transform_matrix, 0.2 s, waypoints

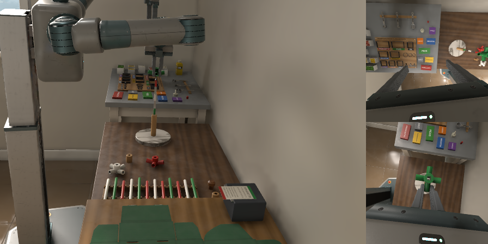R 484 110 371, 6 34 -94, 99 -17 0, 18. L 534 491 550, 0 0 -100, 0 -100 0, 128. Base. Camera 82 -1501 803, 30 87 -38, 95 -30 8
right matrix: 0.157 0.986 0.058 0.484 0.926 -0.168 0.339 0.110 0.344 0.001 -0.939 0.371; gripper: 0.018
left matrix: 1.000 0.000 -0.002 0.534 0.000 -1.000 -0.003 0.491 -0.002 0.003 -1.000 0.550; gripper: 0.128
base: 0.000 0.000 0.000

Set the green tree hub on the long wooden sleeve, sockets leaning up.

right matrix: 0.157 0.986 0.059 0.484 0.925 -0.168 0.340 0.110 0.345 0.001 -0.939 0.349; gripper: 0.000
left matrix: 1.000 0.000 -0.001 0.534 0.000 -1.000 -0.002 0.491 -0.001 0.002 -1.000 0.550
